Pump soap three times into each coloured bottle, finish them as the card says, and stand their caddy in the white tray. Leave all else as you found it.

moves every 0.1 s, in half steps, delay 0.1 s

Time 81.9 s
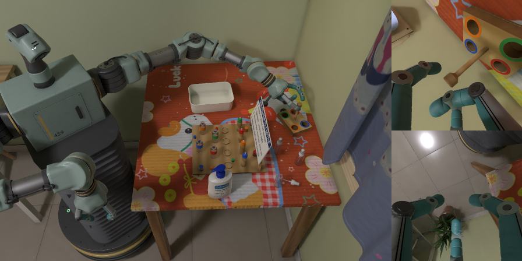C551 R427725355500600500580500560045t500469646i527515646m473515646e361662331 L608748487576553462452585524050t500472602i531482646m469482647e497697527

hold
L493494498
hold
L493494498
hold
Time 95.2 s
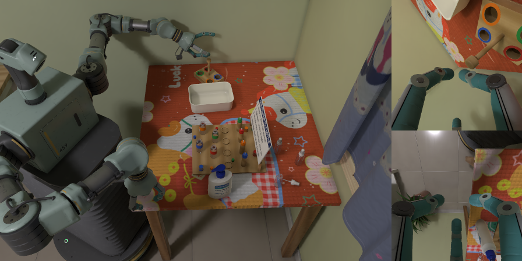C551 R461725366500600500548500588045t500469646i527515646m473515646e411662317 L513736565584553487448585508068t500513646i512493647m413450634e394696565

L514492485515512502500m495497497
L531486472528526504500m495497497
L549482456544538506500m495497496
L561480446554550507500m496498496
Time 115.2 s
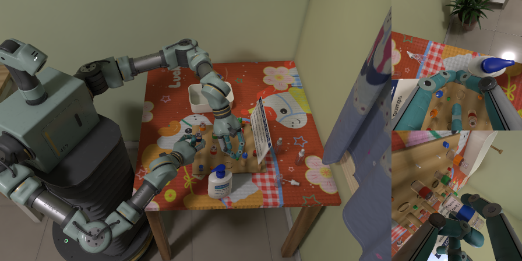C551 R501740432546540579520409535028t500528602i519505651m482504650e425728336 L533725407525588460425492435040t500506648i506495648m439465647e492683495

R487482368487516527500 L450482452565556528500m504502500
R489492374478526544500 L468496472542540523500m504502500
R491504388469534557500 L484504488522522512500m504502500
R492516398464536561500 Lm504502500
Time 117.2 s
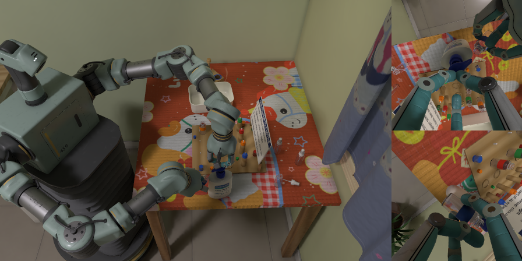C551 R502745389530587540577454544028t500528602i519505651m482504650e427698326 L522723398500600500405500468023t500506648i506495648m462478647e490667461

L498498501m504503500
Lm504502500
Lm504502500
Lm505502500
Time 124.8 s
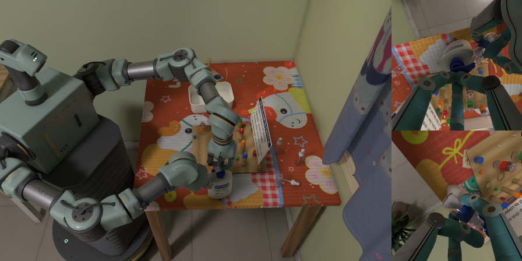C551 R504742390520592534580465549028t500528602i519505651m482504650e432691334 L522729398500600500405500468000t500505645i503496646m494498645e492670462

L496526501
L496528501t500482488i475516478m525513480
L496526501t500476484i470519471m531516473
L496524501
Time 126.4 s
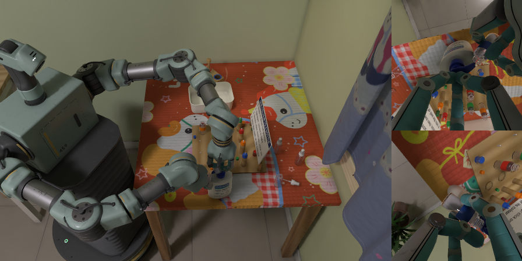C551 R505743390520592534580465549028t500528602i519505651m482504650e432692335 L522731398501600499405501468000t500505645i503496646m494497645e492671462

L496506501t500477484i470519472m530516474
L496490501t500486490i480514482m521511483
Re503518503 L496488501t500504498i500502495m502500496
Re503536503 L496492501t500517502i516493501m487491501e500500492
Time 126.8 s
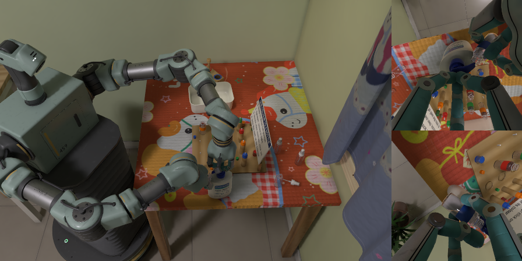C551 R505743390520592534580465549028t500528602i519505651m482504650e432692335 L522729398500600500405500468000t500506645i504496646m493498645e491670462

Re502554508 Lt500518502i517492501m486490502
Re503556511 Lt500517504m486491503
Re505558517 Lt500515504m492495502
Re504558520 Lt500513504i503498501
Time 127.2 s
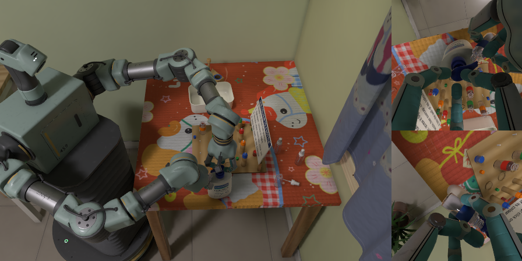C551 R505743390520592535580465549028t500528602i519505651m482504650e432698336 L523729398500600500405500468023t500517644i518490646m482489646e491670462

Re505556524 Lt500513504
R491500498e501552518 L496498499
R476500490e491540497 L496480499t500509503
R459498483e480530475 L502466506502502499500
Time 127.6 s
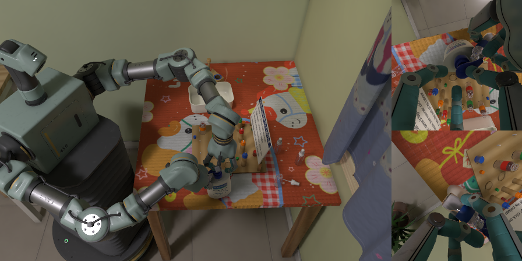C551 R505743390520592535580465549028t500528602i519505651m482504650e433708338 L522728398500600500405500468034t500526646i521488647m479488647e491670462

R444496475 L518472524501506498500t500505502
R436498474 L537490547499510498500t500496500
R434498474 L558522574500512500500t500493499
R434498476 L573550591500514500500t500493498
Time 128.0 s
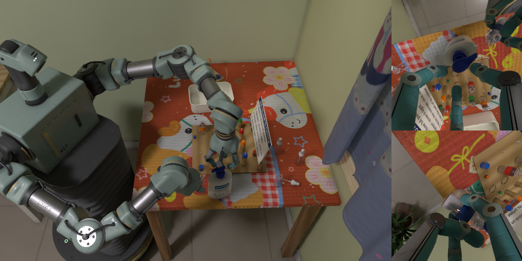C551 R496743386520592534580464549028t500528602i519505651m482504650e427713330 L526725403500600500404500471037t500530648i521488647m479488647e491668466

R434496476 L582570598500514500500
R439494477499496498500 L580578597500512500500
R451486483498484492500 L573580591500512500500
R466478491493468485500 L561574578501512498500
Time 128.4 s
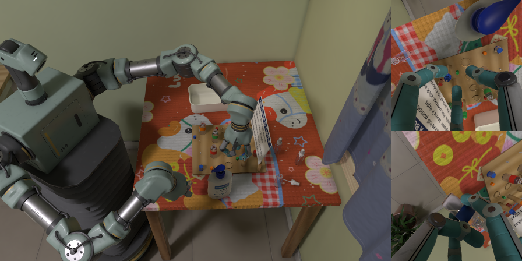C551 R485743382520592534579464550028t500528602i519505651m482504650e420715322 L540737419499600500402499479033t500525647i521488647m479488647e494676473

R482464501489448476500 L543562554501510498500
R492454507486434469500 L524546532501508498500
R500442513485428463500 L508526514
R505438517482426462500
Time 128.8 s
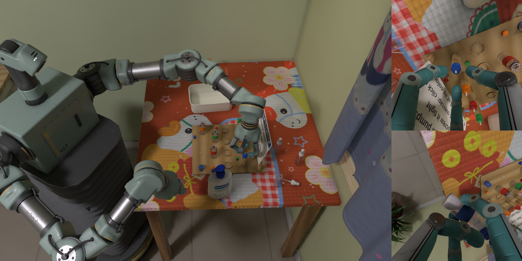C551 R483738382522591535560459569028t500528602i519505651m482504650e420712320 L548747428500600500401500484033t500525646i521488647m479488647e495681475

R508436520481426460500
R511440522480424462500
R510446520484422467500
R510454520486420475500
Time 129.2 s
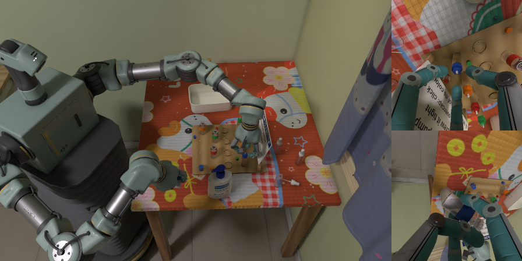C551 R484728385528589536514459590028t500528602i519505651m482504650e421703320 L548748429500600501401500485033t500525646i521488647m479488647e495682475

R510460518492418481500
R510464518496416487500
R510466518500414487500
R509468522504414486500
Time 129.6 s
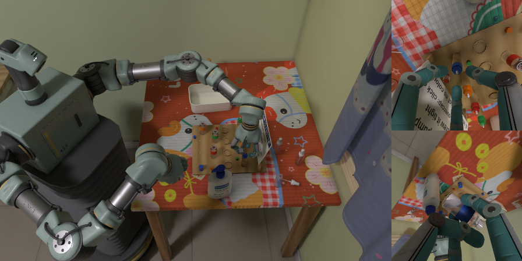C551 R486721389519588543466465587028t500528602i519505651m482504650e424695323 L548748429500600501401500485033t500525646i521488647m479488647e495682475

R509470524508414485500
R508472527507414483500
R506478525496418480500
R505482524483422478500
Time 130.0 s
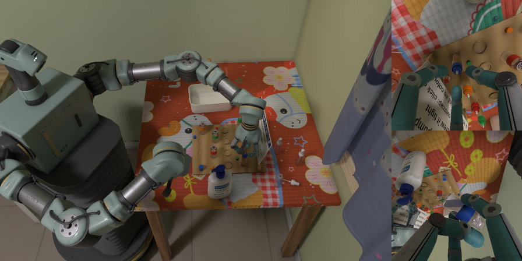C551 R488716394500586551422468554028t500528602i519505651m482504650e430686332 L548748429500600501401500485033t500525646i521488647m479488647e495682475

R502486520472424477500
R500490521466422479500
R499492519465422481500
R499494519464420486500
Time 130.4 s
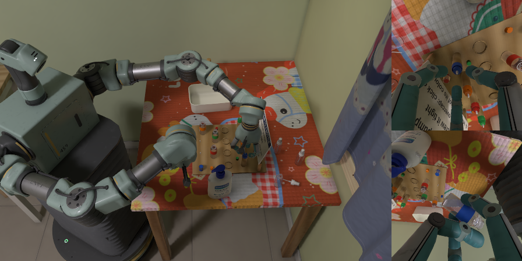C551 R489715397491593535403484517028t500528602i519505651m482504650e434674344 L548748429500600501401500485033t500525646i521488647m479488647e495682475

R499494519466420491500
R500496521468418497500
R501496523470418503500
R498498521473424506500
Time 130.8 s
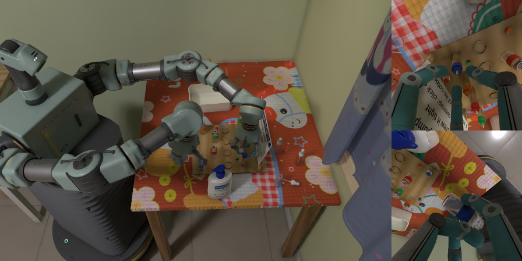C551 R489714399485598514403488478028t500528602i519505651m482504650e436666357 L548748429500600501401500485033t500525646i521488647m479488647e495682475

R496498516481444506500
R497498509489462503500
R495498504492476502500
R495498504494480502500
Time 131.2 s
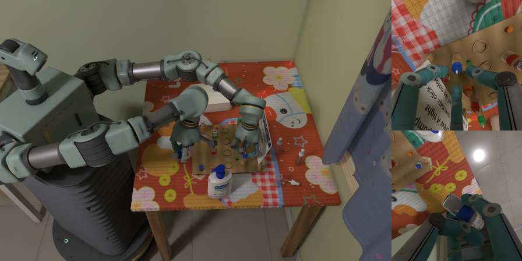C551 R490714402481598494417481447028t500528602i519505651m482504650e438662373 L548748429500600500401500485033t500525646i521488647m479488647e495682475

R495498504495482504500
R495498506495482504500e504516532
R493498504495482504500
R492500502495480504500e511536515
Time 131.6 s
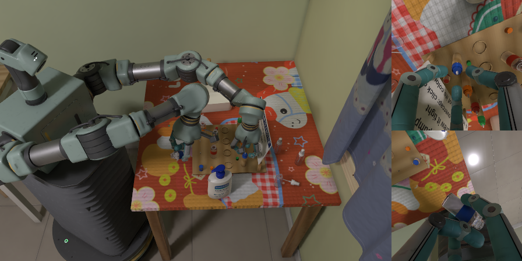C551 R490714403480597489424477439028t500528602i519505651m482504650e438662378 L548748428500600501401500485033t500525646i521488647m479488647e495682475

R492500502496480501500e516548504
R494502506504468493500e514544471
R495502510513450479500e502520430
R493500512515434468500
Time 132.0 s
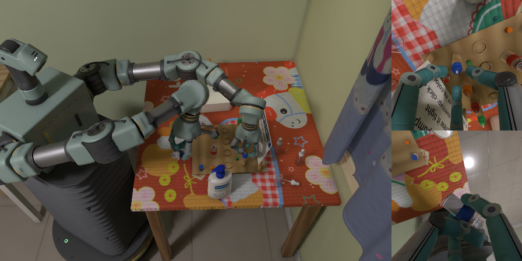C551 R489715404483597485435477427028t500528602i519505651m482504650e440668374 L548748429500600500401500485033t500525646i521488647m479488647e495682475

R490498516516426464500
R489498518511422461500
R489500518507422460500
R491502517500422460500
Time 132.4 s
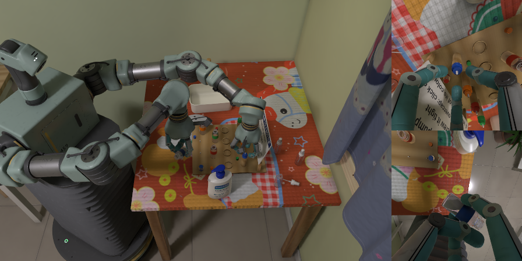C551 R489715406509599491470494405028t500528602i519505651m482504650e438671358 L548748428500600501401501485033t500525646i521488647m479488647e495682475

R491502517496424459500e490532440
R490502516492426459500e489532445
R490502514487430458500e489530449
R490502509491450469500
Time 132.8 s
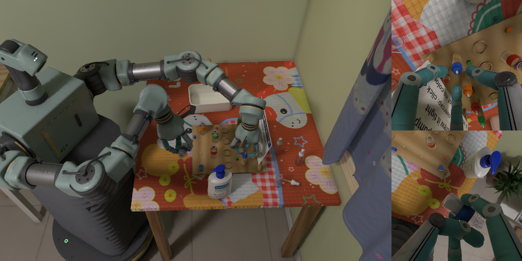C551 R489716409532595497508494400028t500528602i519505651m482504650e437674351 L548748429500600500401500485033t500525646i521488647m479488647e495682475

R493500504495472483500
hold
hold
hold
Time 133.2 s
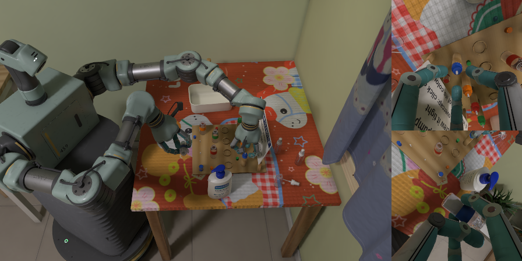C551 R489716411545589502529488405028t500528602i519505651m482504650e435676346 L548748429500600501401500485033t500525646i521488647m479488647e495682475

hold
hold
hold
L496496499
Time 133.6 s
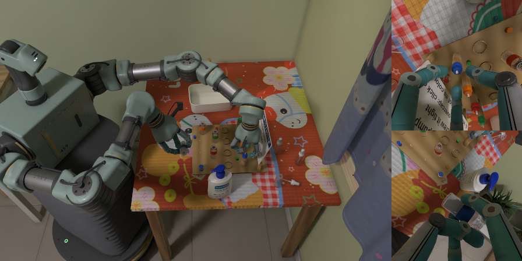C551 R489716411545589502529488405028t500528602i519505651m482504650e435676346 L548748429500600501401500485033t500525646i521488647m479488647e495682475

R495496497
hold
L496496499
hold
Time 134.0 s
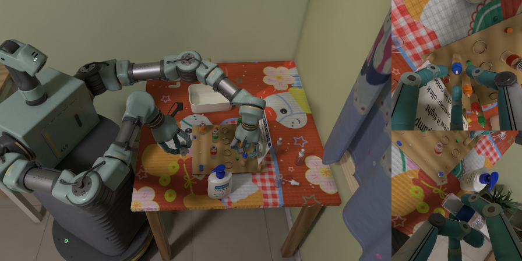C551 R489716410545589502529488405028t500528602i519505651m482504650e435676346 L548748429500600501401500485033t500525646i521488647m479488647e495682475

L496496499
R498498501
hold
R496500501496494495500
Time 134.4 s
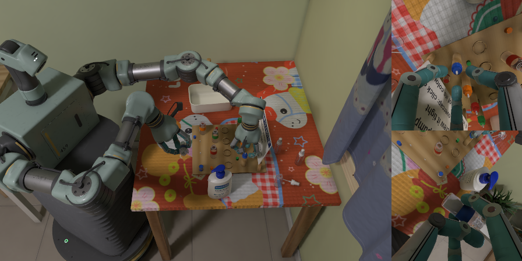C551 R489716410545589502529488405028t500528602i519505651m482504650e435676346 L548748428500600501401500485033t500525646i521488647m479488647e495682475

R494502506488474481500 L496496499498500501500
R492504509479452467500
R490508514475438459500
R488512516480432462500 L496498501
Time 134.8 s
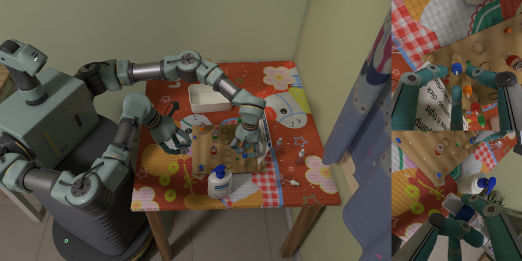C551 R489717412555584504542477412028t500528602i519505651m482504650e434677342 L548748428500600500401500485033t500525646i521488647m479488647e495682475

R488522522493426471500e482568441
R487530527506420479500e478604436
R488538529513418481500
R487540527516418476500
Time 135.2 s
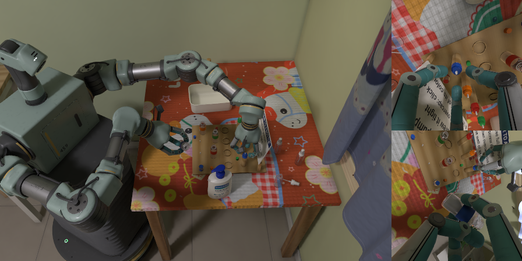C551 R487721416561574527570464439028t500528602i519505651m482504650e431690332 L548748429500600500401500485033t500525646i521488647m479488647e495682475

R486542523520422469500
R486542523518424461500
R486544523509430455500
R486550523499436448500 L496496499
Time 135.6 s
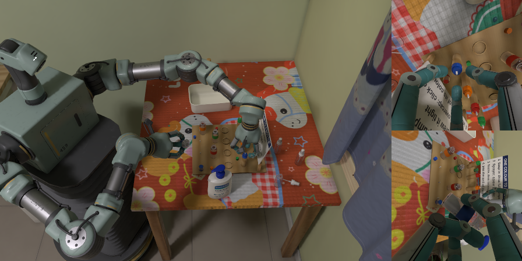C551 R485727421554562557584457467028t500528602i519505651m482504650e425706325 L548748428500600500401500485033t500525646i521488647m479488647e495682475

R485558526486444441500
R482566529476448436500
R480572529471452433500
R480578529469454432500
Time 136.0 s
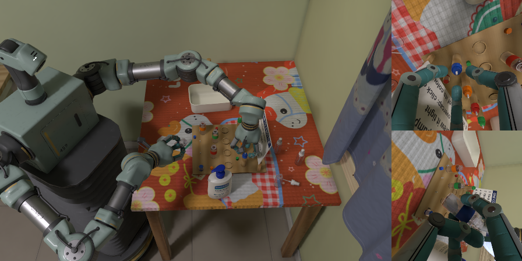C551 R483738426548548574568427503028t500528602i519505651m482504650e420718323 L548748428500600500401500485033t500525646i521488647m479488647e495682475

R481578527469456432500e506500505
R482576522470458436500e512486507
R486578515476468449500e509498508
R488580510483478465500e502522512
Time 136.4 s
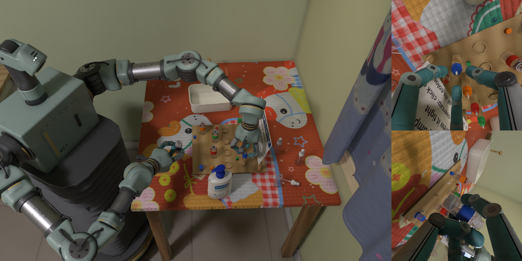C551 R481750431547543577536411528028t500528602i519505651m482504650e420719323 L548748428500600500401500485033t500525646i521488647m479488647e495683475

R491578505e495536512
R494570502e493538512
R496554499e495532510
R498540499500500500500e496522507
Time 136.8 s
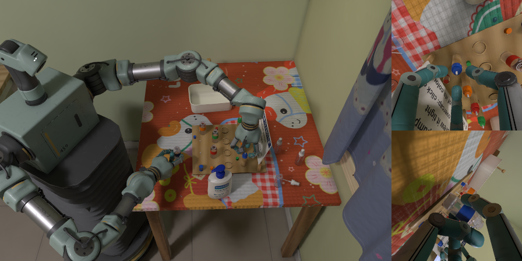C551 R479765432545542579519409537028t500528602i519505651m482504650e419726326 L548748428500600500401500485033t500525646i521488647m479488647e495682475

R498530501e498518507
R498524501
hold
R496506499
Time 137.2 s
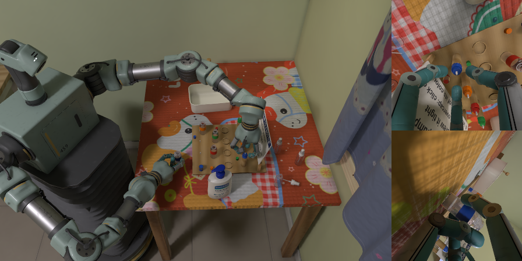C551 R480770432545542579519409537028t500528602i519505651m482504650e419728326 L548748428500600500401500485033t500525646i521488647m479488647e495683475

hold
hold
R498504499
hold
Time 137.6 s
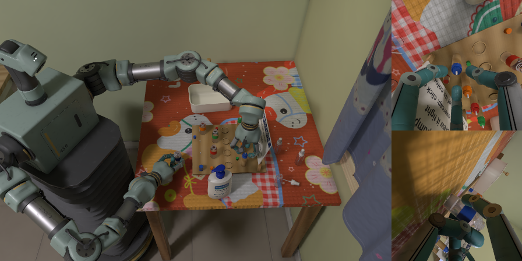C551 R479770432545541579519409537029t500528602i519506651m482506651e418729326 L548748428500600500401500485033t500525646i521488647m479488647e495683475

hold
hold
hold
L496516501
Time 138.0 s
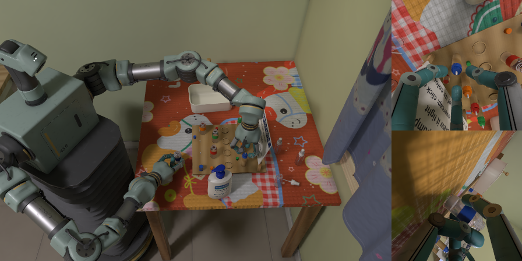C551 R479770432545541579519409537029t500528602i519507651m482506651e418729326 L548748428500600500401500485033t500525646i521488647m479488647e495683475

L496534501
L498544501
L498538501
L498524499
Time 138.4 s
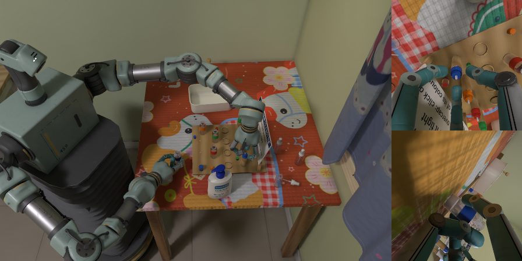C551 R479770432545541579519409537029t500528602i519507651m482506651e418729326 L548753429500600500401500485033t500525646i521488647m479488647e495685475

hold
hold
hold
hold
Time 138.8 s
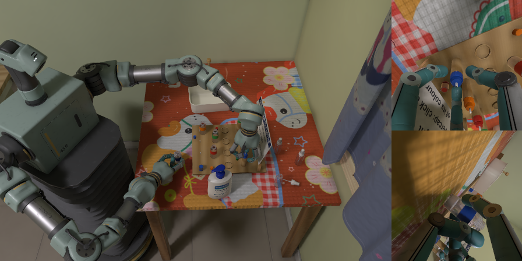C551 R479770432545541579519409537029t500528602i519507651m482506651e418729326 L548756428500600500401500485033t500525646i521488647m479488647e495687475

hold
Lt500495500i495503500m504503500
hold
Lt500495500m505503500
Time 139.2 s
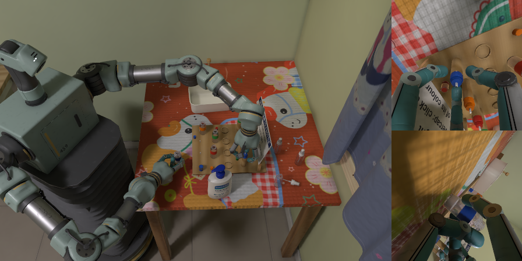C551 R479770432545541579519409537029t500528602i519507651m482506651e418729326 L548756428500600500401500485029t500523647i519489647m480489647e495687475

Lt500495500i495503500m505502500
Lt500495500i495503500m505502500
Lt500495500i495503500m505503500
Lt500497500i499501500m502502500
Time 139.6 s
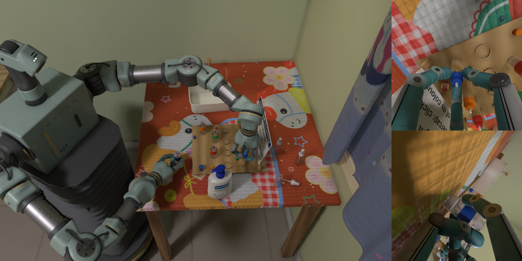C551 R479770432545541579519409537029t500528602i519507651m482506651e418729326 L548756428500600500401500485019t500517647i515491647m485491647e495687475

Lt500497498i495503497m505503497
Lt500494497i491505495m509505495
Lt500492495i487507492m512507493
Li488507494m511506494
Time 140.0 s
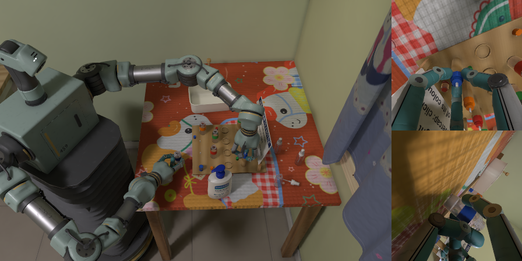C551 R479770432545541579519409537029t500528602i519507651m482506651e418729326 L548756428500600500401500485016t500516647i514492647m486492647e495687475

Lt500492496
Li489506494
hold
hold
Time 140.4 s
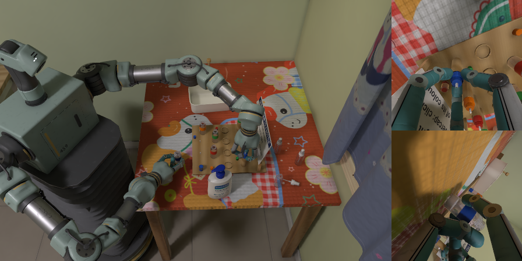C551 R479770432545541579519409537029t500528602i519507651m482506651e418729326 L548756428500600500401500485015t500516646i513492647m486492646e495687475

hold
L496486501
L496466501
L498442501
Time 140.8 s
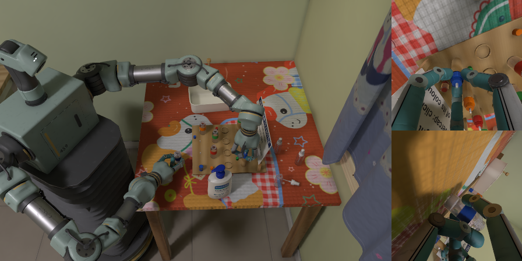C551 R479770432545541579519409537029t500528602i519507651m482506651e418729326 L548755429500600500401500485015t500516646i513492646m486492646e495686475

L498426499
L493420498500498500500
L485422500502492501500
L469436501503470503500
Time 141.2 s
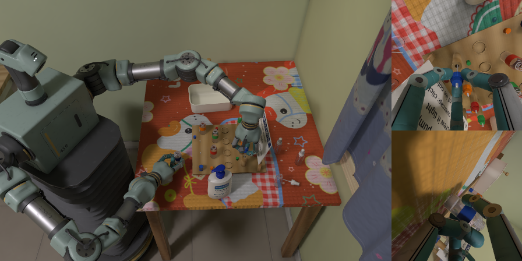C551 R479770432545541579519409537029t500528602i519507651m482506651e418729326 L548744428500600499401500484015t500516646i513492646m486492646e494679475

L451456502504436507500
L430476504507406508500
L418490506509386510500
L414494507511378507500i490507494m512504494
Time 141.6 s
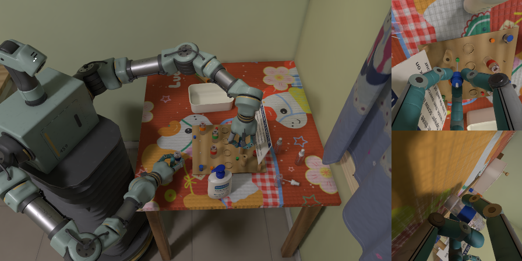C551 R479770432545541579519409537029t500528602i519507651m482506651e418729326 L539737429496600502414497449015t500516646i513492646m486492646e493675481

L416496507512376505500
L421494507513374502500
L423494507515374500500
L427494507514374498500i488506494m510506495e499520532
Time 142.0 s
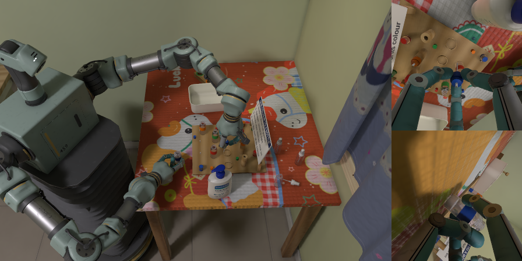C551 R479770432545541579519409537029t500528602i519507651m482506651e418729326 L526737430491600504470501405015t500516646i514493647m487491646e492676488

L430496509514374498500
L433496508513374496500
L435496507515374495500
L435496507515374493500
